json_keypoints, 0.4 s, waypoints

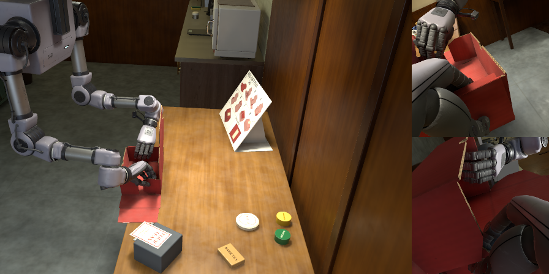R 462 -114 835, 56 33 -76, -10 94 33, 0, tips 15 38 123, 21 50 124, 5 52 124, -11 55 121, -28 49 109. L 347 91 818, -23 -20 -95, -23 96 -14, 3, tips 16 -44 120, 22 -62 124, 5 -63 123, -12 -65 120, -32 -66 109. Base. Camera 878 -1340 1763, -14 86 -49, 98 18 5
{"right": {"points": [395.7, -154.1, 926.2, 463.4, -123.3, 831.5, 461.3, -104.6, 838.2], "thumb": [15.3, 38.2, 123.1], "index": [20.7, 49.8, 124.3], "middle": [5.0, 52.1, 124.1], "ring": [-11.5, 55.0, 120.6], "little": [-28.4, 48.8, 109.4]}, "left": {"points": [374.6, 114.7, 932.6, 344.0, 102.5, 816.6, 349.4, 80.0, 819.9], "thumb": [15.7, -43.7, 120.3], "index": [21.8, -61.5, 124.1], "middle": [5.0, -62.6, 122.6], "ring": [-12.4, -65.1, 120.1], "little": [-32.1, -66.3, 108.9]}, "base": [0.0, 0.0, 0.000]}

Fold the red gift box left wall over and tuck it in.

{"right": {"points": [395.6, -154.7, 923.5, 462.5, -123.8, 828.3, 460.3, -105.0, 834.9], "thumb": [20.5, 60.2, 114.2], "index": [18.7, 30.7, 113.9], "middle": [5.0, 45.2, 120.6], "ring": [-11.7, 53.6, 120.0], "little": [-28.8, 48.7, 109.4]}, "left": {"points": [367.4, 127.8, 931.7, 344.1, 100.5, 816.7, 348.4, 81.7, 822.1], "thumb": [20.4, -71.5, 104.0], "index": [19.8, -39.5, 115.1], "middle": [5.0, -58.5, 121.1], "ring": [-12.3, -61.8, 119.8], "little": [-32.1, -63.2, 109.3]}, "base": [0.7, 0.6, 0.000]}
